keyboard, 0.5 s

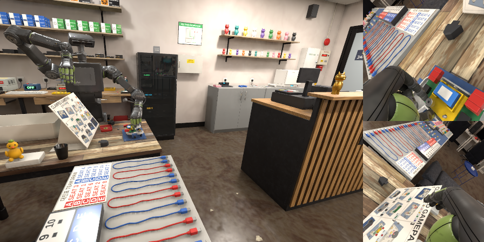R -710 137 1131, 0 100 0, 41 0 -91, 96, tips 15 -12 123, 21 106 124, 4 106 125, -13 107 122, -28 104 102. L -312 440 1118, 0 100 1, 3 -1 100, 8, tips 15 -30 124, 16 -63 125, 6 -44 72, -9 -40 64, -21 -39 58. Base. Camera 1244, 1 32 95, 100 -4 0

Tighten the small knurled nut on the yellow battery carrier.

L> a5 r1 w2 q50 x8 thumb 0 -12 -3 index 2 12 -3 middle 0 0 -2 ring 0 0 -2 little 1 0 -2
